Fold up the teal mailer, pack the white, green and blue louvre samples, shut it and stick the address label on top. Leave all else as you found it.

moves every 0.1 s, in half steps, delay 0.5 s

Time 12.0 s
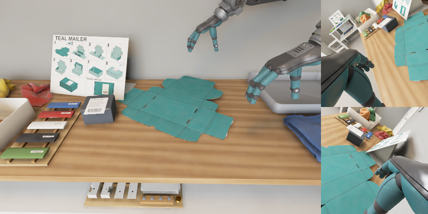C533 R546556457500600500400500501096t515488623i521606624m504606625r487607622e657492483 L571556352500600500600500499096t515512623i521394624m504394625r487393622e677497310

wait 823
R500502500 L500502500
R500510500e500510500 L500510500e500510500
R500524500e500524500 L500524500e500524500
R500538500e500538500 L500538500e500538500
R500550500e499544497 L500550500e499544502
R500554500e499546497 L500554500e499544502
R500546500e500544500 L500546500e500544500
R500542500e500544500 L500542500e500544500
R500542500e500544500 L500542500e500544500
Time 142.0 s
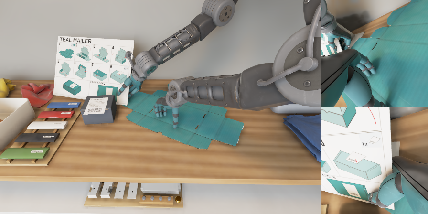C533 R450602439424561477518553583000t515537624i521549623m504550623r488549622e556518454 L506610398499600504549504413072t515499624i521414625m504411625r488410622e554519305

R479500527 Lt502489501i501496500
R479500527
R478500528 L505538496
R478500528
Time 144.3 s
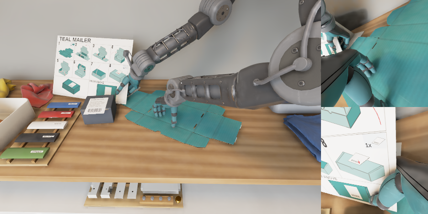C533 R447601441424561478519553583002t511532624i522549623m504550622r488549621e555517455 L505610399499600502549503413068t515496625i522412625m504413625r488410622e554519305

R521500497t501501501 L500478500t500503499i499498500m500501500
R518498497 L497484501t498503500i500497500
R518500497r500501500 Lt498502500i500497500
R514500497 L500500500
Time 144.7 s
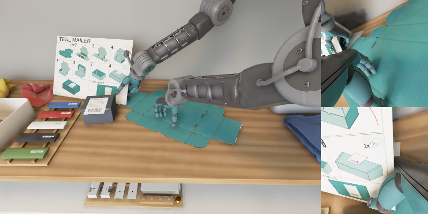C533 R449601440424561478519553583021t513527624i521564625m504563624r488561621e557518456 L507609397499600502549502413064t516491625i522414625m504410625r488410622e555519304

hold
hold
hold
hold
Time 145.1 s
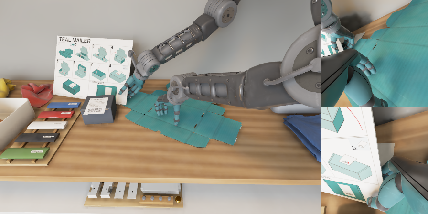C533 R453601439424561478519553583021t514528625i521564625m504565625r487565621e561520457 L507606397499600502549503413068t516495625i521412626m504410625r488410622e556518302

hold
hold
R497502501
R494502499
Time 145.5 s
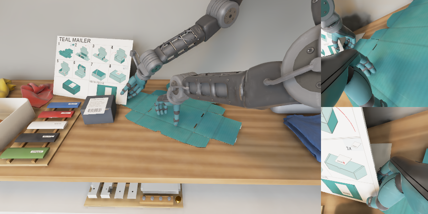C533 R455601439424561478519553583021t514529625i521564625m504565625r487565621e562520457 L507606397499600503549503413069t515495625i521411626m504410625r488410622e556518302

hold
R498500499
hold
hold
hold
